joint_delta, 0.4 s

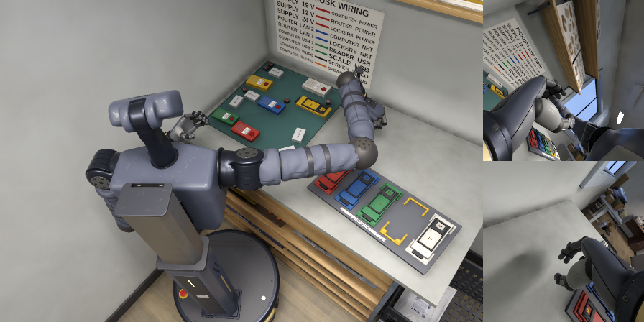R joints 64 81 -65 88 52 -105 111, 424 -638 95, -1 1 -100, -34 -94 0, 30, tips 15 24 124, 24 70 126, 6 69 125, -10 40 66, -22 39 59. L joints -7 12 -22 137 110 -45 19, 268 -24 281, -52 -77 38, -85 41 -34, 52, tips 15 -14 124, 21 -80 125, 4 -80 125, -12 -81 122, -27 -83 109. Torso joints 617. Base. Camera -494 -379 1154, 57 17 -80, 9 -99 -15

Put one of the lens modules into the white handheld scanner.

R572329470400441465483499t500500500i500500499m500500500r500500500l500500500 L498499501498503498496500t500501500i500500500m500500500r500500500l499499501 T501 B500500500
